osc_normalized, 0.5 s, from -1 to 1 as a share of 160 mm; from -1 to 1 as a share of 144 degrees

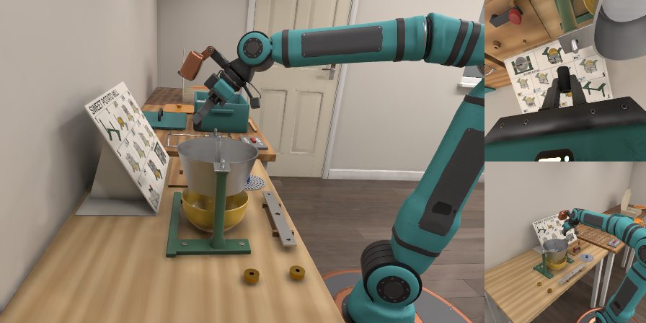R 597 -154 224, 63 -6 -78, 8 100 -1, 20. Camera 575 724 425, -11 -93 -34, -99 9 8

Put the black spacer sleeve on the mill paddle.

[-0.233, 0.646, 0.206, -0.001, 0.002, 0.017, 1.00]
